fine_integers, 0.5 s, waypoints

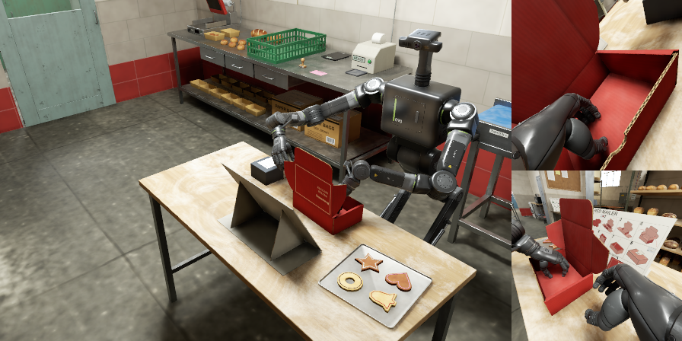R 563 -227 959, -20 54 -82, 87 48 10, 41, tips 15 19 124, 21 75 125, 4 75 125, -13 75 121, -27 77 110. L 563 19 837, 1 0 -100, -90 45 -1, 37, tips 15 -22 124, 21 -74 125, 4 -75 125, -12 -75 122, -27 -77 109. Base. Camera 1662 979 1879, -52 -69 -50, -79 61 -4
56270,-22659,95925,-12971,-22764,-5356,4100,1475,1874,12408,2088,7460,12542,397,7488,12536,-1297,7502,12108,-2703,7727,10961,56266,1881,83735,-16525,26681,-118,3737,1475,-2180,12391,2109,-7380,12538,391,-7455,12520,-1213,-7509,12202,-2733,-7689,10903,0,0,0

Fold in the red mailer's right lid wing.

58624,-23385,96355,-15729,-19088,-6516,4111,1461,1889,12403,2086,7466,12540,393,7438,12569,-1304,7453,12104,-2709,7740,10961,56038,2030,82926,-16564,26668,-73,4586,1579,-1421,12491,2106,-7459,12550,359,-7486,12567,-1210,-7512,12199,-2747,-7667,10883,-10,15,1
